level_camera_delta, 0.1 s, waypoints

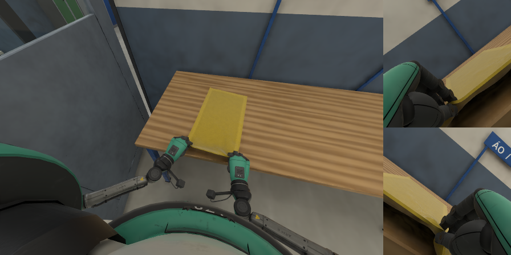R 173 548 249, 11 71 69, 10 -70 71, 0, tips 19 41 125, 21 55 127, 4 49 127, -13 47 122, -28 49 109. L -17 549 316, 38 71 59, -40 70 -59, 0, tips 16 -42 125, 22 -54 127, 2 -48 126, -12 -47 121, -27 -49 110. Base. Head 12 50. Camera 585, -1 79 61, 100 1 0

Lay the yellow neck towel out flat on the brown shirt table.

R493513487500501500500t503543473i498473486m501485491l500500500 L494513487500501500500t505458474i496527486m503513492r500500500l500499500 B500500500 E503499
